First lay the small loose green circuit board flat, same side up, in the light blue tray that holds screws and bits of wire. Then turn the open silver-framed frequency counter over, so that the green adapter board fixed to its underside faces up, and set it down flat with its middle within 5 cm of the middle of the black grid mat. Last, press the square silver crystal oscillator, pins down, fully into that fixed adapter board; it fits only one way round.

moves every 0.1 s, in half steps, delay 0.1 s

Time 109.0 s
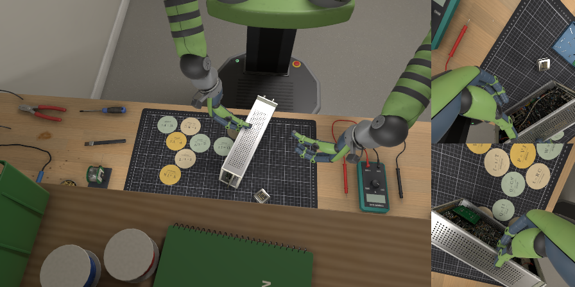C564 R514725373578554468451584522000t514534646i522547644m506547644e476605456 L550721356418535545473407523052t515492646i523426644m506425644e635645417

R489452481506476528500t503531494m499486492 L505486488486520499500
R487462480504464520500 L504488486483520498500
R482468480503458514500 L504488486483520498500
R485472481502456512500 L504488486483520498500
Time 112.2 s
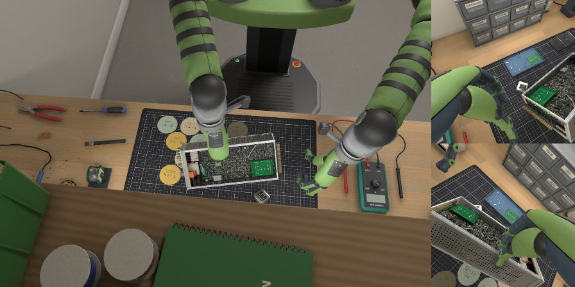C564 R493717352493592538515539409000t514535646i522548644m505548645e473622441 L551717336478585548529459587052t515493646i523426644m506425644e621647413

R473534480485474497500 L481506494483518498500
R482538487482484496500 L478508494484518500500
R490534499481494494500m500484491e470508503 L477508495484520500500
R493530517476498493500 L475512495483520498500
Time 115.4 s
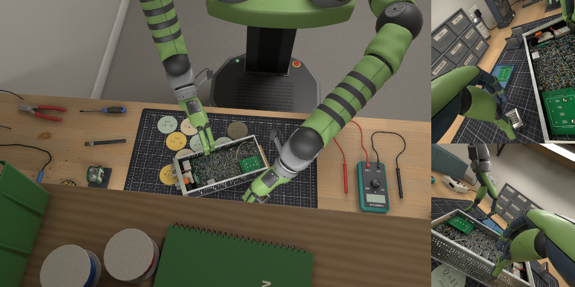C564 R480728365510594467528466410032t515517647i523565644m506565644e451610462 L524746327501600501579498561052t515493646i523426644m506425644e607665408

R414432547521512505500
R413444545521512505500
R423452542520510503500
R430456538517508502500
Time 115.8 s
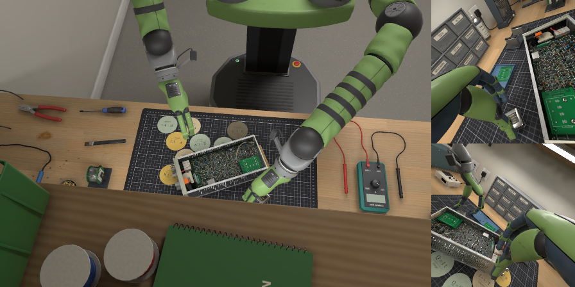C564 R466719372506597477523476406032t515517647i523565644m506565644e444603477 L524746327501600501579498561052t515493646i523426644m506425644e607665408

R435460535515508503500
R438462533514510504500 L501498502
R440462532514510504500
R430456538517510502500
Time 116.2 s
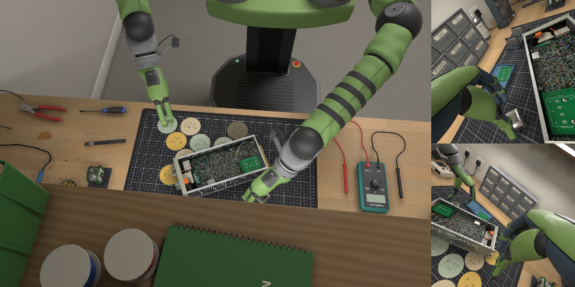C564 R452711380502599487517487402032t515517647i523565644m506565644e435604488 L524746327501600501579498561052t515493646i523426644m506425644e607665408

R419450544520510503500
R423452542520510503500
R441462534515508503500
R468476520
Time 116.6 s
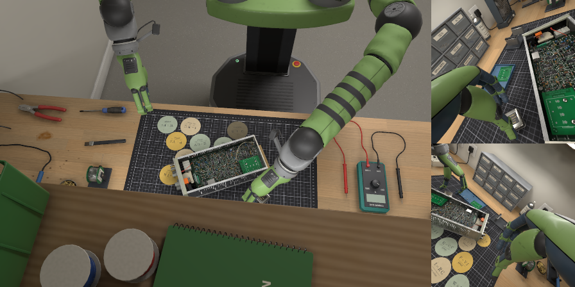C564 R440704386500600497512497401032t515517647i523565644m506565643e430604498 L524746327501600501579498561052t515493646i523426644m506425644e607665408

hold
hold
hold
hold
R502498504
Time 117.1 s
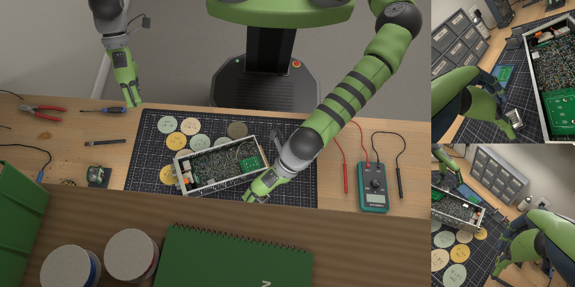C564 R437702388500600500511500401032t515517647i523565644m506565643e430604499 L524746327501600501579498561052t515493646i523426644m506425644e607665408

hold
L504496503
hold
hold
L503498501
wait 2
L502508504
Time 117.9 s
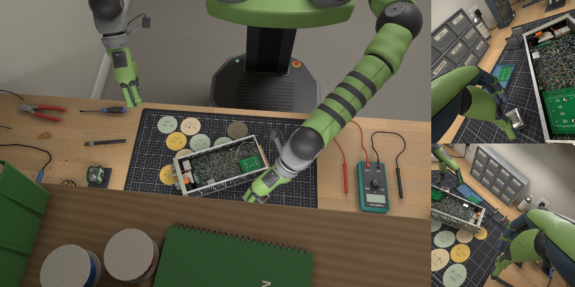C564 R437702388500600500511500401032t515517647i523565644m506565643e430604499 L524746327501600501579498561052t515493646i523426644m506425644e607665408

L502518504
L502528504
L504530503
L504526503
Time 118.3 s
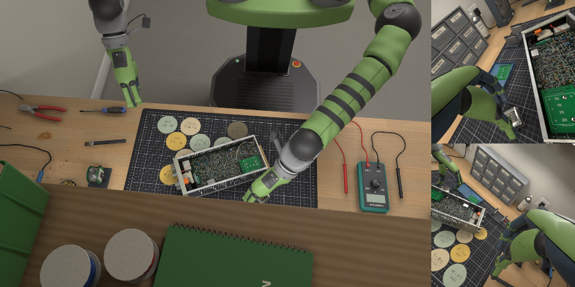C564 R437702388500600500511500401032t515517647i523565644m506565644e430604499 L524750327501600501579498561052t515493646i523426644m506425644e607667408

L504520503
L503510501
hold
hold
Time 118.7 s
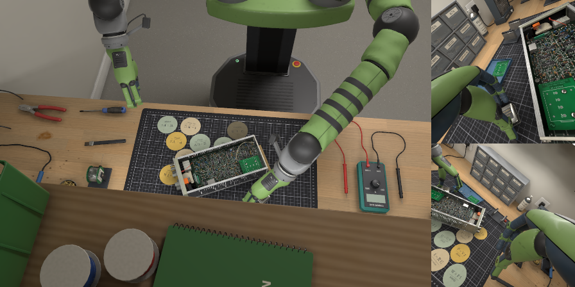C564 R437702388500600500511500401032t515517647i523565644m506565643e430604499 L524753327501600501579498561052t515493646i523426644m506425644e606669408

hold
Lt500494501i500506500m500506500
Lt500489501i500512500m500512500
Lt500488501i500513500m500512500
Lt500498500i500508500
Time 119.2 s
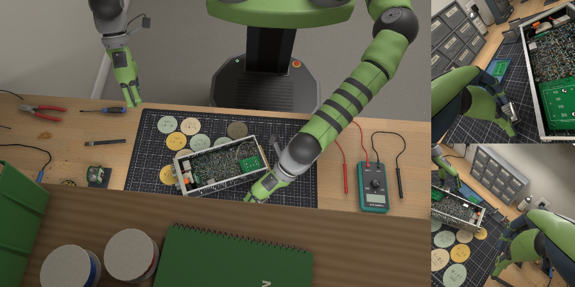C564 R437702388500600500511500401032t515517647i523565644m506565643e430604499 L524753327501600501579499561039t515488646i523434645m506434645e606669408

Lt500489501i499507497m500502498
Lt501474501i498513494m500505496
Lt502462500i497518492m500508495
hold
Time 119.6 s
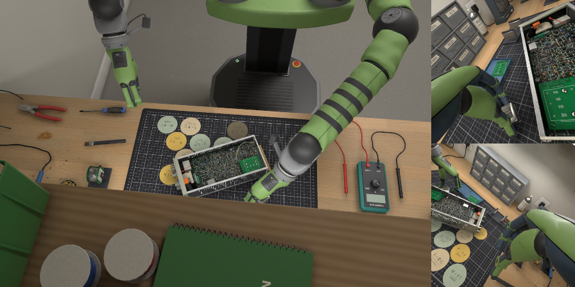C564 R437702388500600500511500401032t515517647i523565644m506565644e430604499 L524753327501600501579498561037t514485647i523434644m506433644e606669408

Lt504464499i498522492m500513496
hold
Li498523491
hold
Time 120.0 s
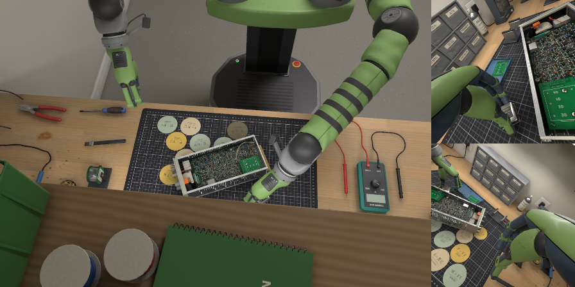C564 R437702388500600500511500401032t515517647i523565644m506565643e430604499 L525753327501600501579498561036t514484648i524434644m507433644e606669408

hold
L501494502
L501484502
L501454502
L502420504
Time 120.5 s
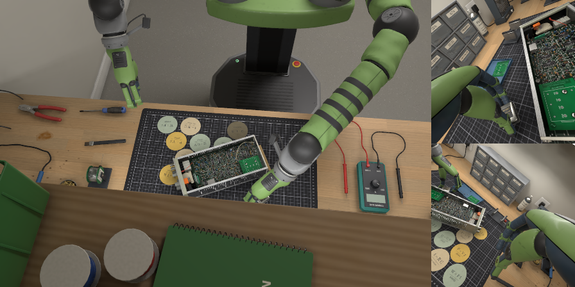C564 R437703388500600500511500401032t515517647i523565644m506565643e430604499 L524751327501600501579498561036t514484648i524434644m507433644e607667408

L501390506500502500500t505466498m499514495e509448509
L498382517500506500500e515446510
L487408548501518497500e516452509
L479446582501530497500e525458509
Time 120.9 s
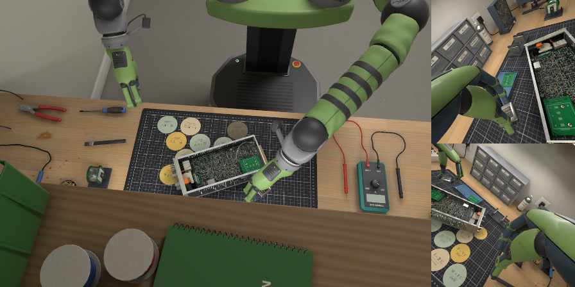C564 R437702388500600500511500401032t515517647i523565644m506565643e430604499 L523731332502600501583498556036t515485647i524434644m506433644e609657410

L471484609503540496500e529476507
L472502611503540496500e527490504
L480524584503532496500
L490538549502518499500
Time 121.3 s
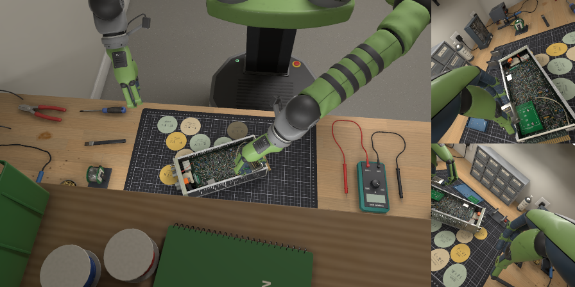C564 R437702388500600500511500401032t515517647i523565644m506565643e430604499 L518732349505600501593495536036t515485647i524434644m506433644e614653411

L497544520
L501536506
L502522504
hold
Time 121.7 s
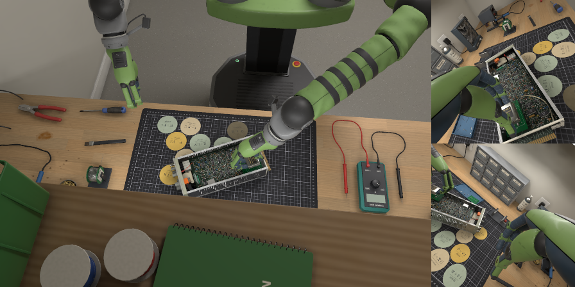C564 R437702388500600500511500401032t515517647i523565644m506565643e430604499 L518739350504600501594495535036t515485647i524434644m506433644e614656410

hold
hold
L500502500500504500500
L500506500
L502510499500506500500t505465498i497522492m499513495
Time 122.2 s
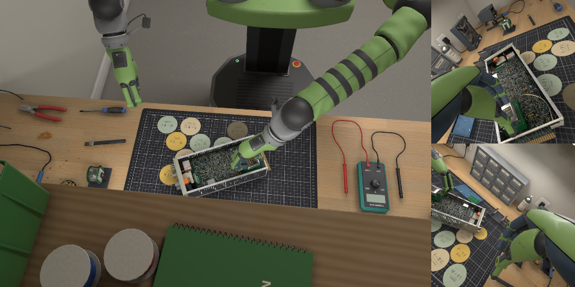C564 R437702388500600500511500401032t515517647i523565644m506565644e430604499 L518739350504600501594495533036t515485647i524434644m506433644e614658410

L503510501500506500500
hold
hold
hold
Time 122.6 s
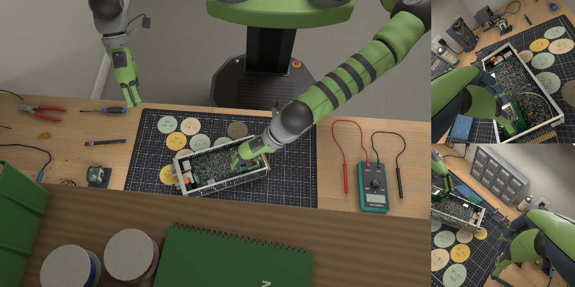C564 R437702388500600500511500401032t515517647i523565644m506565644e430604499 L518741350505600501595495531036t516484647i524434644m506433644e614659409

L503500501500502500500
L504500503500506500500
L504502503
hold
L503500501
